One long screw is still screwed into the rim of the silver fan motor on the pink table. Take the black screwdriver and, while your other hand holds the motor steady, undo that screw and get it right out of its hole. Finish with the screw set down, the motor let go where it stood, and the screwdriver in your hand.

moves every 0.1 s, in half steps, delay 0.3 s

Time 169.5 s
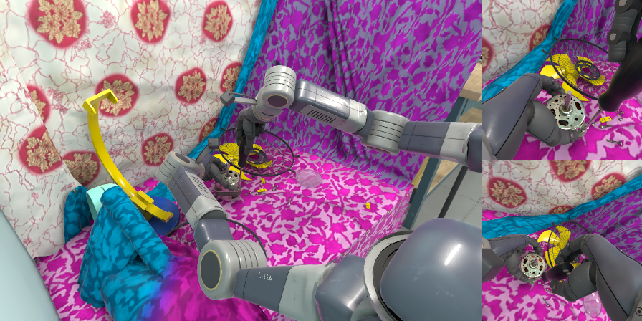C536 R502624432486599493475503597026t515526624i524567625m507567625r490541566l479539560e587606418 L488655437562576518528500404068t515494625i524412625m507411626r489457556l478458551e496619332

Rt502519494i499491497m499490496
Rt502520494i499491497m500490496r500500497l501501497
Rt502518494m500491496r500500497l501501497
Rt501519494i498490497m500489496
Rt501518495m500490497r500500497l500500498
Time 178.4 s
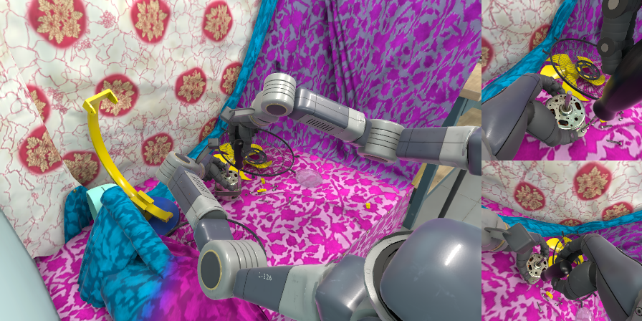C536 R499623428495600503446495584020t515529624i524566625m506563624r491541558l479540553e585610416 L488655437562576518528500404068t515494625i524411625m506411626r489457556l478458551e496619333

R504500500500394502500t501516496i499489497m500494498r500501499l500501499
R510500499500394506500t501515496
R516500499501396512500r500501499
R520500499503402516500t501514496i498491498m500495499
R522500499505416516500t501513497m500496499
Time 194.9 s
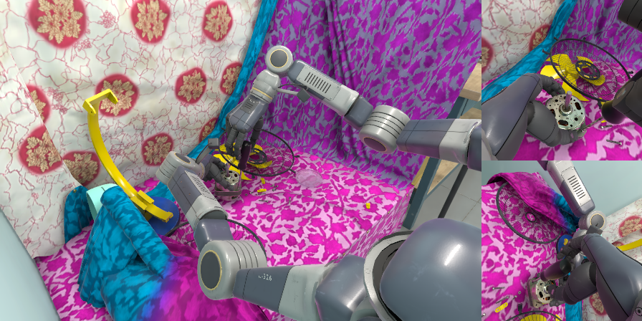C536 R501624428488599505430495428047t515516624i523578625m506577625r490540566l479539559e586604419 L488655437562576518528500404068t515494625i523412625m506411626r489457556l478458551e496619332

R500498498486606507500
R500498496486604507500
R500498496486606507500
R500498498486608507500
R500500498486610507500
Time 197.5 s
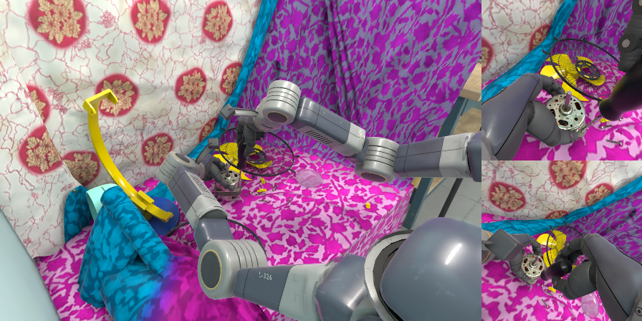C536 R502624427485599506476491597018t515532623i524567625m506563624r490540561l479540555e581619407 L488655437562576518528500404068t515494625i523412625m506411626r489457556l478458551e496618332

R480498507501436480500t501513496i499492498m500495498l500501498
R479498509499412480500t501512497m500496499
R483500509499396484500t500510497r499501499e528484532
R492500506498390492500t500510497i499493498m500497499r499501499l500501499e528484530
R498500502498390498500
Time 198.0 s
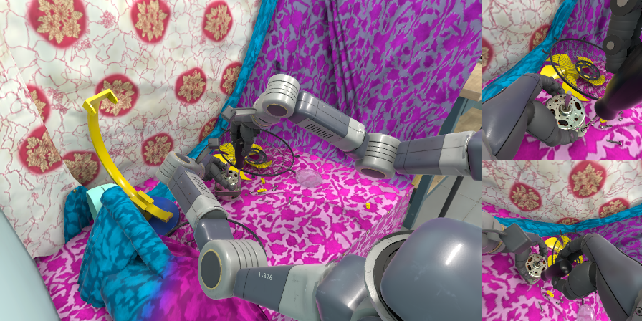C536 R500623428493600503450494587019t515531624i524567625m506563624r491541558l479539552e582616409 L488655437562576518528500404068t515494625i523412625m506411626r489457556l478458551e497618333

R504500500500390502500r500501499
R510500501500390506500t501512497i498492498l500501500
R516502501501390512500t501513496m500496498r500501499
R520502501503396516500t501514496i498490498m500494498
R522502501505412518500t501515496
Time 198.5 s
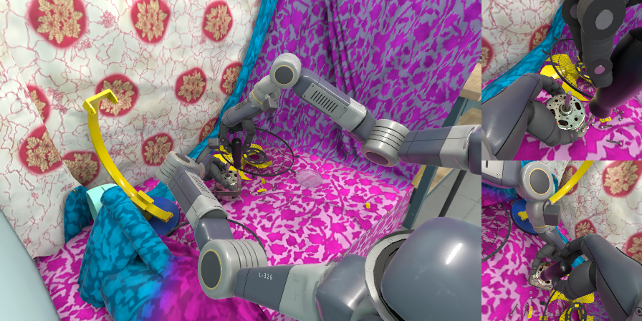C536 R497623430500600501400500502020t515530624i524566625m506563625r490542556l478541551e587611416 L488655437562576518528500404068t515494625i523412625m506411626r489457556l478458551e496618332

R520502501503438514500
R512502501502470508500i499490497
Rt501513496i499491497m501496498
Rt501511497i499492498m501497499
Rt500510497
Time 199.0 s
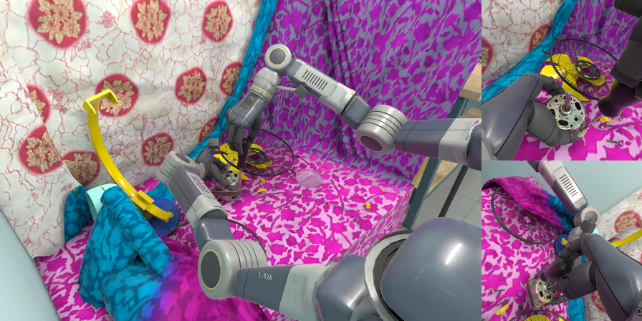C536 R502623430487599498434490426019t515530624i523566626m506563624r490543556l478542551e583603417 L488655437562576518528500404068t515494625i523412625m506411626r489457556l478458551e496618332

Rt500506499i499495499m500498500
Rt500501500i500499500m500499500
Rt500499500i500501500m499501500
Rt500498500i500503500m500503500
Rt500497500i500504500m500504500
Rt500494500i500506500m500507500r500499501l500499501
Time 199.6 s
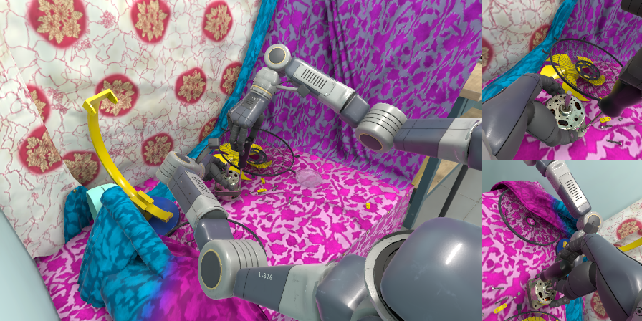C536 R502623430486599497437489423021t515529624i524567626m506563625r490543556l478542551e583603417 L488655437562576518528500404068t515494625i523412625m506411626r489457556l478458551e497618333

Rt500489500i500509500m500511500r500499502
Rm500510500r500498506l501498505
Rr500499504l501499503
Rl501499506
Rr500498503
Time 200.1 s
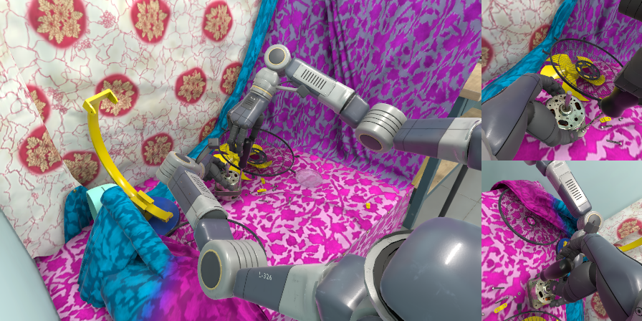C536 R502624431486599498437489423038t514521624i524575626m506573625r490542557l478541552e583603417 L488655437562576518528500404068t515494625i523412625m506411626r489457556l478458551e496618332

Rr500498503l500499504
Rr500499503l500500502
Rr500500502l500500501
hold
Rr500501501
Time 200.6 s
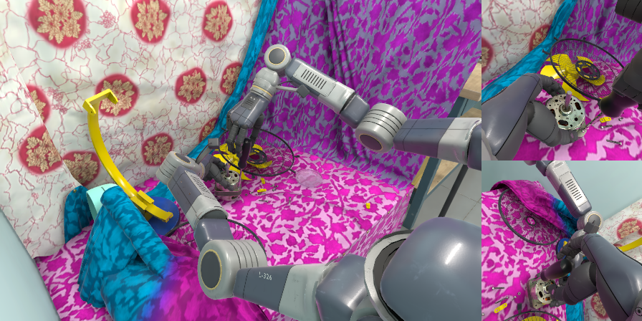C536 R502624431486599498437489423046t514516624i524578626m506577625r490539564l478539559e583603417 L488655437562576518528500404068t515494625i523412625m506411626r489457556l478458551e496618332

Rr500501501
R502498498500510500500r500501501
R506498498496536500500
R508498498490564497500
R506498498486588497500e550566495
R502500498486602499500
R500500498484608499500
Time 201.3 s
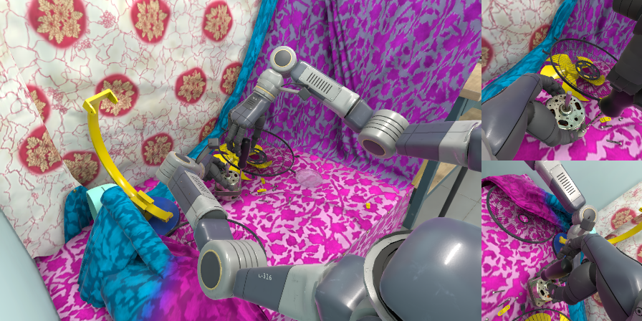C536 R502624431486599498423488437046t514516624i524578626m506577625r490540566l478539559e586607417 L488655437562576518528500404068t515494625i523412625m506411626r489457556l478458551e497618332

R500496496484610499500
R500496496484610499500
R500498496484608499500
R500498498482608499500
R500498498484602497500
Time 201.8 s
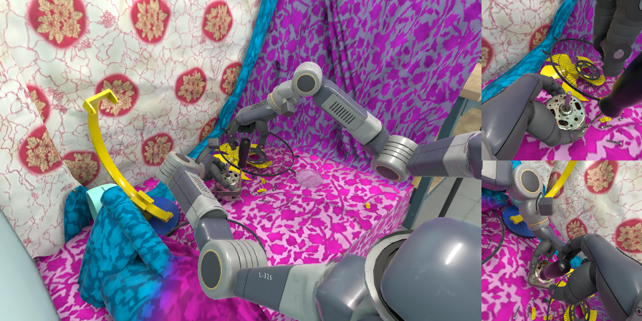C536 R503623431486599498406487531046t514516624i524578626m506577625r490540566l478539559e596623414 L488655437562576518528500404068t515494625i523412625m506411626r489457556l478458551e496618332

R500498498486586497500
R500498498490562497500e457474488
R502500498496532498500
hold
hold
